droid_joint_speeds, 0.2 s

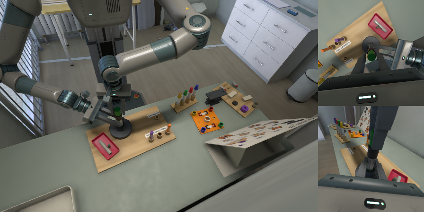R joints 13 43 -50 113 -130 21 -15, 523 -67 94, 50 76 -41, 84 -55 0, 25. L joints 84 7 -102 98 -98 78 73, 520 -69 180, -1 0 -100, -32 -95 0, 39. Torso joints 809. Base. Camera 992 -122 847, -53 29 -80, 39 92 8

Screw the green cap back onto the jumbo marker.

[0.00, 0.00, 0.00, 0.00, 0.00, 0.00, 0.00, 1.00, -0.01, 0.01, 0.01, -0.01, 0.01, 0.00, 0.17, 0.70, 0.000, 0.000, 0.000, 0.00]
